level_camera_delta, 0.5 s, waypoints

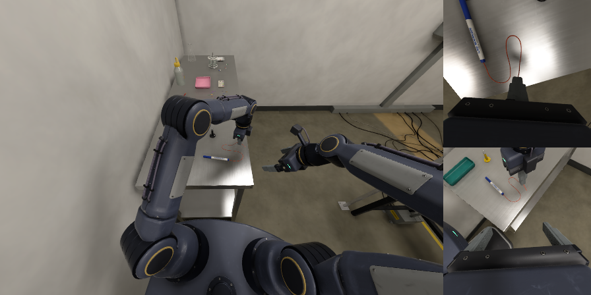R 209 480 318, -38 82 43, 74 0 67, 110. L 94 583 492, 0 100 0, 39 0 92, 0. Camera 1494, 0 79 62, 100 0 0

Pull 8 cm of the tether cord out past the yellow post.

R480504511501497501467 L462473511498497494500
